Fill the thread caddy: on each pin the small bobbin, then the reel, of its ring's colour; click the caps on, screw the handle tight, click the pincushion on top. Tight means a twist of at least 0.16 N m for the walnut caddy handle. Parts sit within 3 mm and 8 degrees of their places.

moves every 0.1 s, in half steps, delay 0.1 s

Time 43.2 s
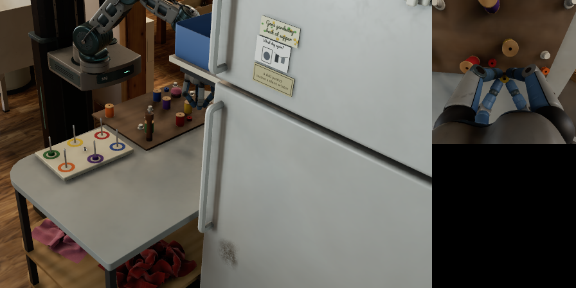C533 R492724669500600500599500513017t500483657i518500658m500519657r483500657e429630694

R408470450e425478489
R408474450e429480490
R408476448
R407476447
R407478447
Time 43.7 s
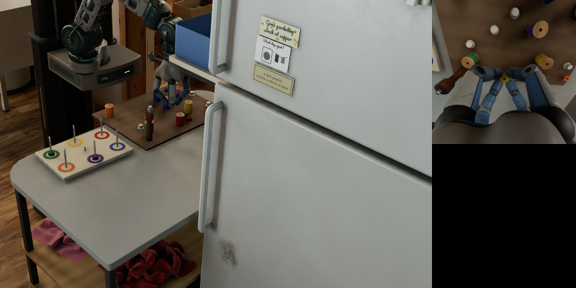C533 R468716655500600500599500513017t500483657i518500658m500519657r483500657e409625692

R407482447
R404484449
R406484449
R404486449
R405490447
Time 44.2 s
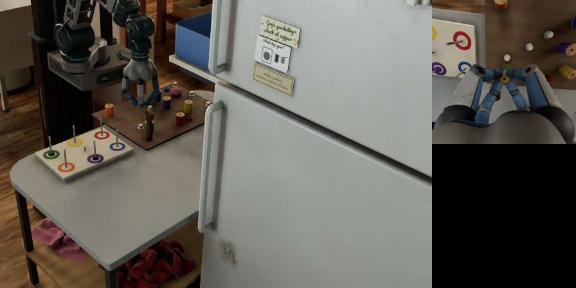C533 R443712642500600500599500513017t500483657i518500658m500519657r483500657e394623691

R405492447
R407492447
R406494449
R405496447497500501500
R407500447
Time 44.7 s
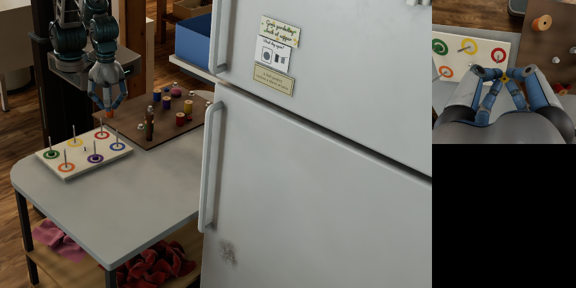C533 R418710628500600501599500513017t500483657i518500658m500519657r483500657e384623688

R413502452e461510479
R426506459e467512479
R439514468
R461520479t500503499i494500497r504500499
R483526489
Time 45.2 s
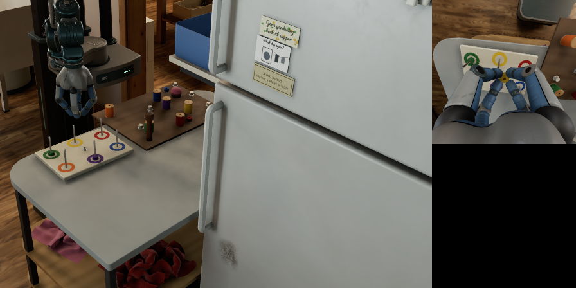C533 R399711618500600500599500513017t500483657i518500658m500519657r483500657e377625683

R495522496
R502512501
R502504501
hold
R500500500
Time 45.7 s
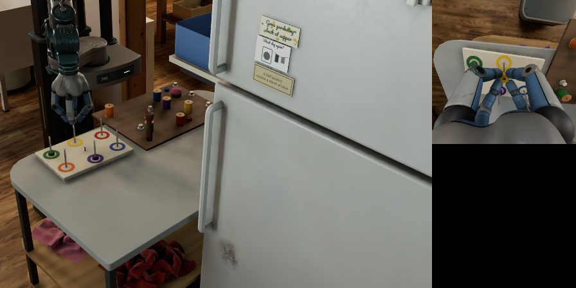C533 R397716616500600500599500513017t500483658i518500658m500519657r483500658e377626681

hold
hold
R500510500
R498518499
R497524501
R500526500
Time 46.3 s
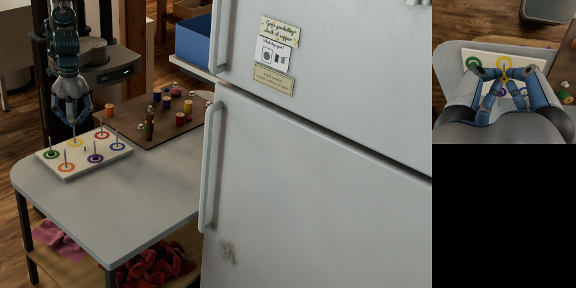C533 R397719616500600500599500513017t500483658i518500658m500519657r483500658e377627681

R500540500
R500554500
R499562502
R500556500m500496498r505500497
R500542500
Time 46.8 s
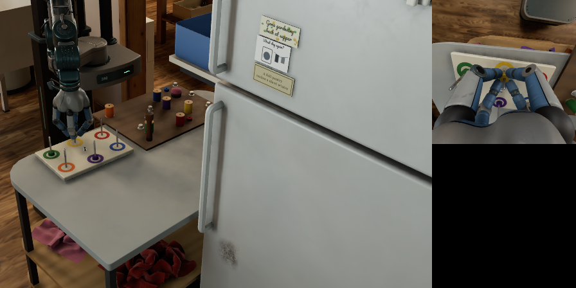C533 R397732616500600500599500513017t500483658i518500657m500519657r483500658e378630676

R500526500
R500512500
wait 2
R500500500t500502499i497500499m500498499r502500499
R500498500t500499500i501500500m500499500r500500501
Rt500498500i502500500m500502500r498500500
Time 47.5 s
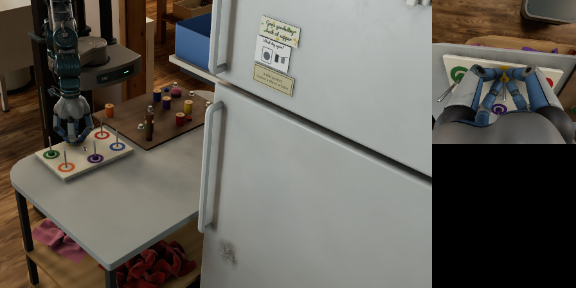C533 R397735616500600499599500513017t500483658i518500658m500519657r483500658e379631674

R500492500t500496500i504500500m500504500r496500500
R500466500t500493500i506500500m500507500r493500499
R501436503t500495500i504500500m500504500r495500500
R505414508r497500500
R511408517
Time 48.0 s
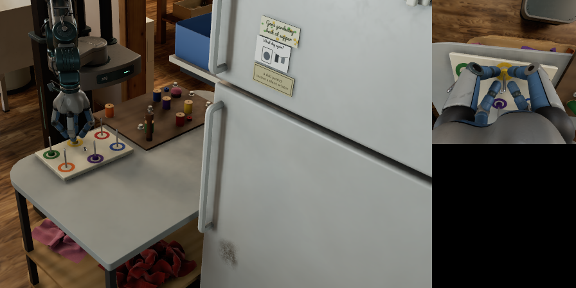C533 R397726617500600499599500513030t500476658i524500658m500525658r476500658e377627680

R519424529
R529448543502502501500
R540476562
R549494579503504499500
R556504590
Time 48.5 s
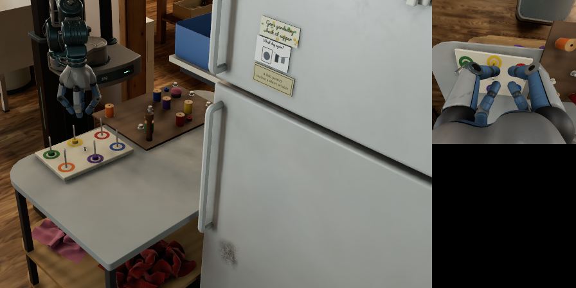C533 R404712628500600499599500512030t500476658i524500658m500525657r476500658e378621692

R559506593500504500500e497486548
R559508593502504501500
R557506592503504499500
R559506593503504499500
R559506593
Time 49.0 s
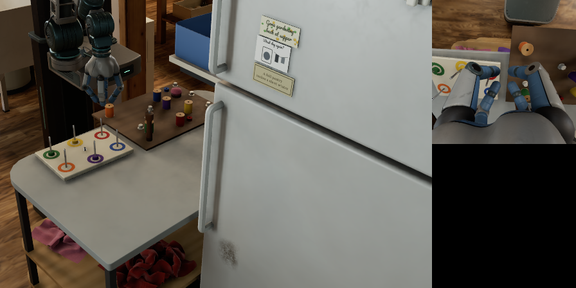C533 R419714652500600499600500508030t500476658i524500658m500525657r476500658e377618704

R559506593502504501500
R559506593502504501500
R559506593503504499500
R559506593503504499500
R557508592
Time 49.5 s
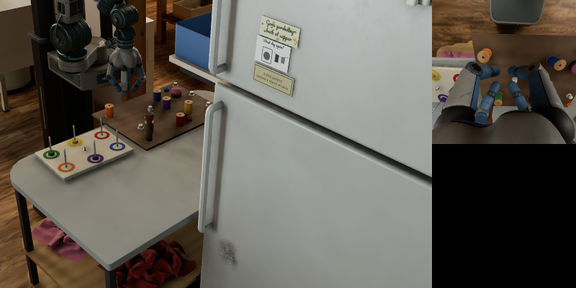C533 R434715677500600499600500504030t500476658i524500658m500525657r476500658e379617709

R559508593500504500500
R559506593
R557506592503504499500
R558506590503504499500
R558506590
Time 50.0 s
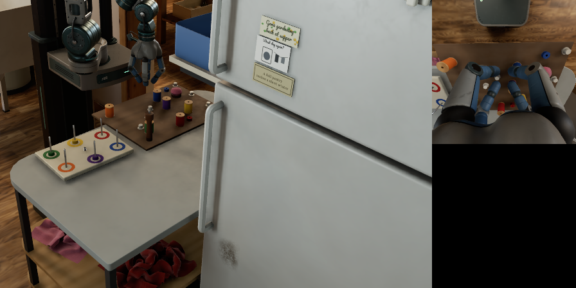C533 R450717701500600499600500500030t500476658i524500658m500525657r476500658e388617709

R556508588502502501500
R550510581502504501500
R539516566
R530520550501502498500
R518524526
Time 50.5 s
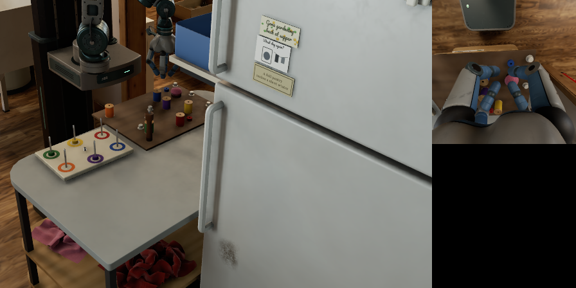C533 R462720722499600500600501498030t500476658i524500658m500525657r476500658e403618712

R505526508
R500518500
hold
hold
R499500497
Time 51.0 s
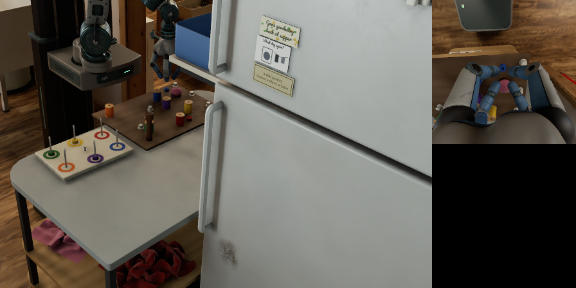C533 R464724724500600500600500497030t500476658i524500658m500525657r476500658e406618713

hold
hold
hold
R498512499500494500500
R497524497500486500500
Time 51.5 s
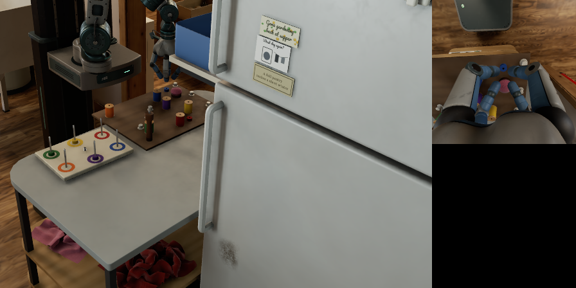C533 R464725724500600500600500499030t500476658i524500658m500525657r476500658e406618713

R499542497500488500500
R499556497500494500500e533510504
R500550500e531514503
R498534499
R500516500
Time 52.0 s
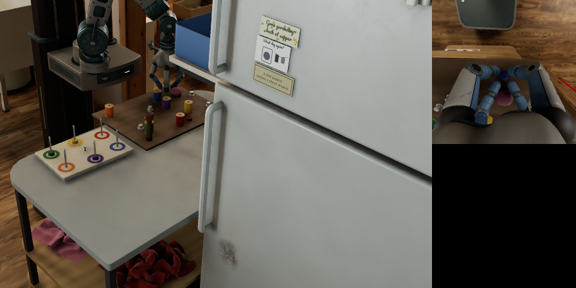C533 R463737723499600500600501505030t500476658i524500658m500525657r476500658e414620714

R500506500
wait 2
Rt500506500i495500500m500495500r505500500
hold
Rt500506500i495500500m500495500r505500500
Rt500506500i494500500m500495500r506500500
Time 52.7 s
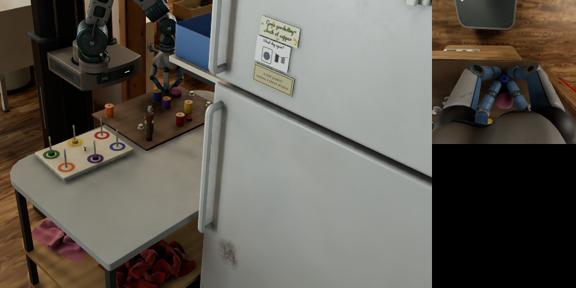C533 R463737723500600500600500505021t500481658i520500658m500521658r480500658e414620714

Rt500506500i495500500m500495500r505500500
Rt500502499i498500499m500499499r502500499
R501488498t500503498i494500497m500495497r506500497
R498464493m500494497
R493442478t500503498i495500497r505500497
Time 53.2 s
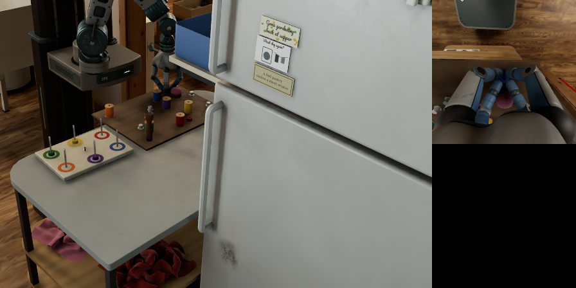C533 R464735723500600500600500505016t500484658i518500658m500519657r482500658e411620713

R487436456m500495498
R481444433
R475458414
R473470402
R472476399
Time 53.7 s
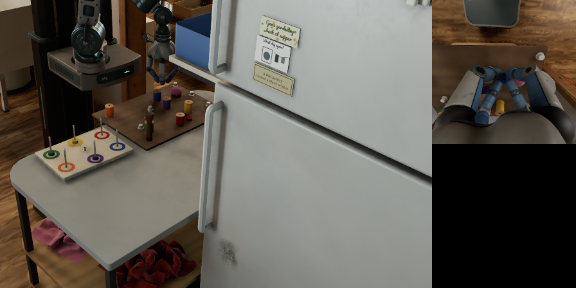C533 R459722707500600500600500505016t500484657i518500657m500519657r482500657e397618709

R472480399
R470480399
R470480399
R472482399
R472482399
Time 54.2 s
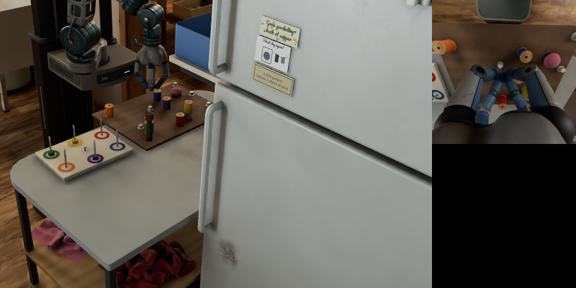C533 R451716681500600501600500505016t500484657i518500657m500519657r482500657e392618705

R473484398
R472484399
R470486399
R472486399
R470488399
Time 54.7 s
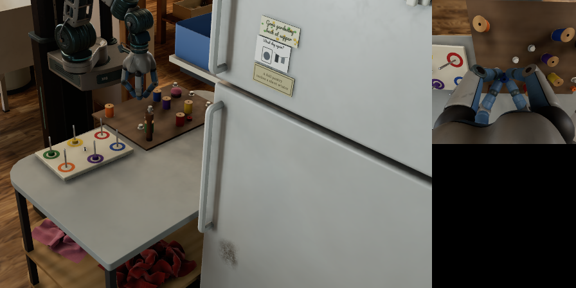C533 R444712654500600501600500505016t500484657i518500657m500519657r482500657e393620696

R473490398
R471492397
R470496399
R472498399
R476504412e506532445
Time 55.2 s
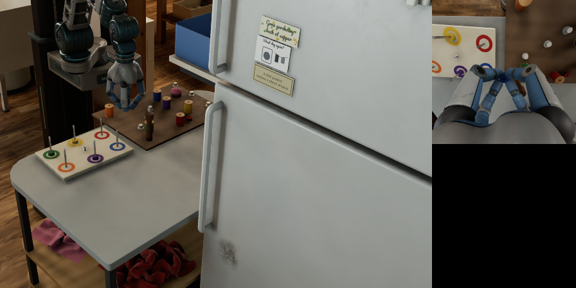C533 R436710627500600501600500505016t500484657i518500657m500519657r482500657e397626682

R483514433
R488524459
R496528481
R501524496
R499514502
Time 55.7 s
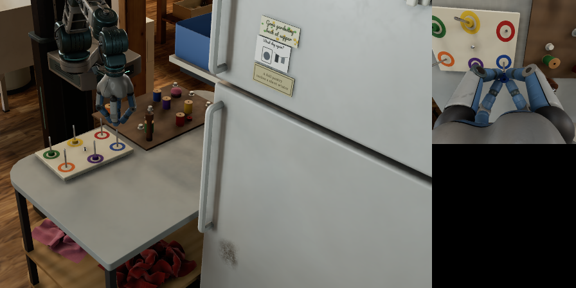C533 R432714614500600501600500505016t500484657i518500657m500519657r482500657e398631674

hold
hold
hold
R500510500
R497518501
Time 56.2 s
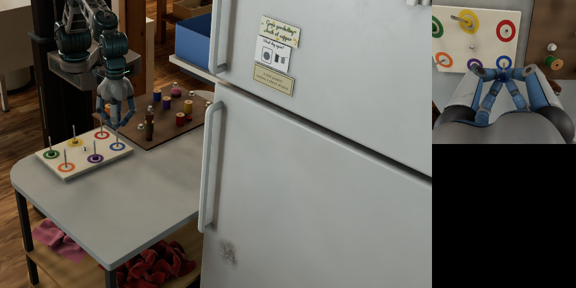C533 R432716614500600500600500505016t500484657i518500657m500519657r482500657e398631674

R497524501
R500524500
R501540498
R500556500
R500562500
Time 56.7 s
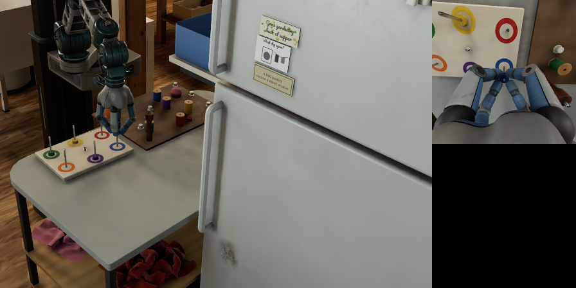C533 R432726614500600500600500505016t500484657i518500657m500519657r482500657e399634672

R500556500
R499542502
R500526500
R500512500
hold
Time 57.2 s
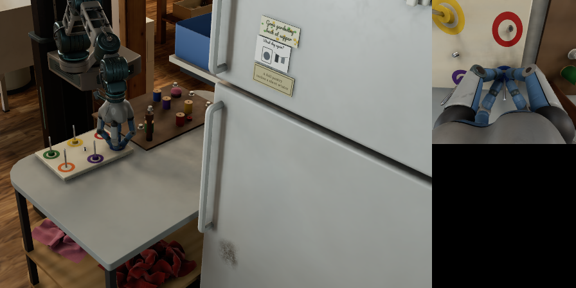C533 R432736614500600500600500505016t500484657i518500657m500519657r482500657e400636669

hold
R500500500t500502499i497501499r503501499
R500498500t500501500i499500500m500499500r501500500
Rt500499500i501500500m500501500r499500500
R500492500t500497500i503500500m500503500r497500500
R501466503500498500500t500495500i505500500m500505500r495500500
R505438504t500493500i506500500m500506500r494500500
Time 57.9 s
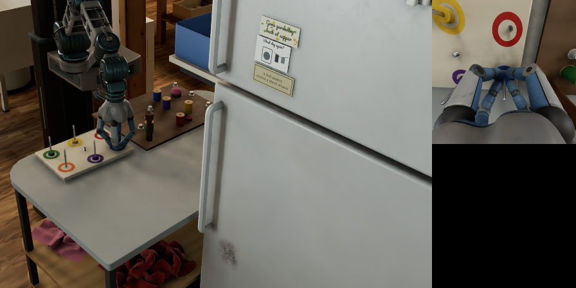C533 R432733614500600500600500505022t500480658i521500658m500522658r479500658e400635670

R513416511t500495500i503500500m500503500r497500500
R522408521500498500500
R538414536500496500500
R552428548502494501500
R565444559502494501500
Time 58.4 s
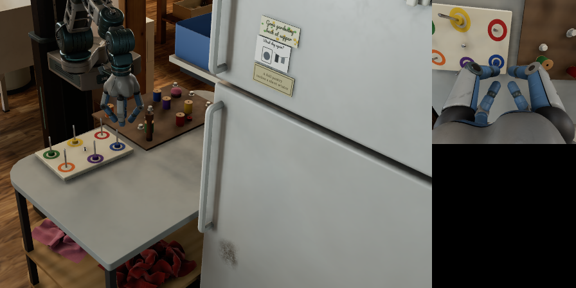C533 R440711621500600500600500508030t500476658i524500658m500525658r476500658e400628680

R571456566502494501500e520488533
R576468572502492501500e523490530
R576478572500492500500e527492530
R577488574500492500500
R579494575502492501500
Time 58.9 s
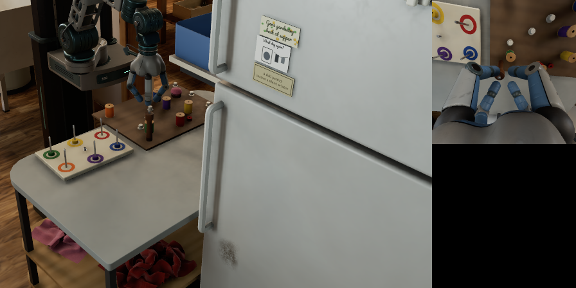C533 R459703640500600499599500514030t500476658i524500658m500525658r476500658e407625688

R579500573502492501500
R579506573500492500500
R579512575501492498500
R577516574501492498500
R576520572500492500500
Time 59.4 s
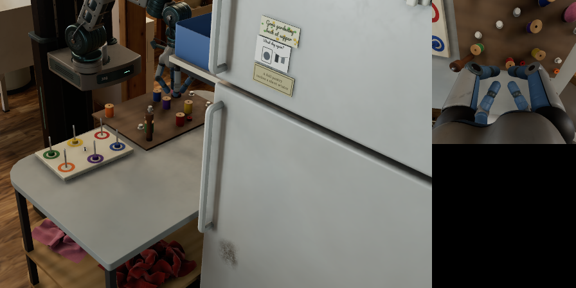C533 R480705659500600500598500521030t500476658i524500658m500525658r476500658e418625694

R577524572500492500500
R577526572501492498500
R576528570501494498500
R574530569500494500500
R574530571500492500500
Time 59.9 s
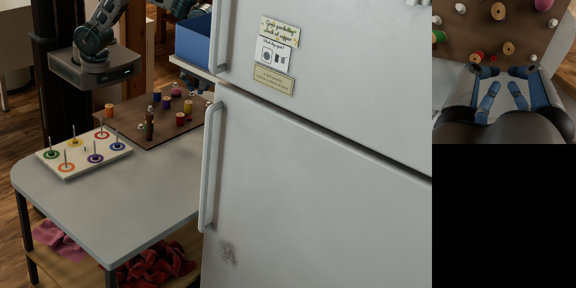C533 R500712678499600500596501527030t500476658i524500658m500525658r476500658e434629700

R569530567501492498500e554524521
R563530560501494498500e550526519
R551532547501496498500e546526515
R540532536500496500500
R522532521
